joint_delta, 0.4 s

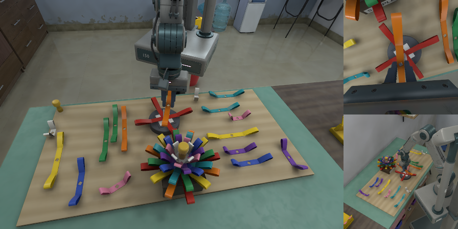R joints -24 28 -2 122 2 30 5, 447 160 116, 0 0 -100, 28 -96 0, 17. Torso joints 592. Base. Camera 866 318 545, -64 -22 -74, -36 93 4

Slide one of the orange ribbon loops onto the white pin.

R519514499498506488491495 B500500500
